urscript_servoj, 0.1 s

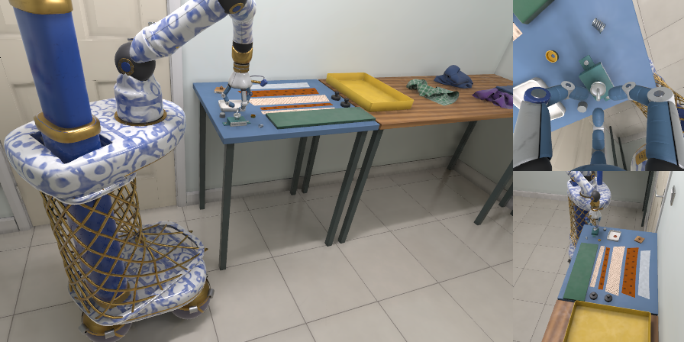R joints 65 49 66 120 -60 54 -142, 440 -93 868, 0 -1 -100, -100 3 0, 32, tips 0 -24 132, 21 12 133, -21 12 133. Torso joints 529. Base. Camera -520 -862 1404, 69 47 -56, 61 -79 10
servoj([1.1328, 0.8599, 1.1523, 2.1023, -1.0497, 0.9365, -2.4714])
rq_move(197)
set_thumb([0.000, -0.024, 0.132])
set_index([0.021, 0.012, 0.133])
set_middle([-0.021, 0.012, 0.133])
set_torso([0.529])
set_base([0.000, 0.000, 0.0000])

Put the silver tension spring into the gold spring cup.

servoj([1.1395, 0.8185, 1.1266, 2.0456, -0.9657, 0.9438, -2.3045])
set_index([0.021, 0.013, 0.133])
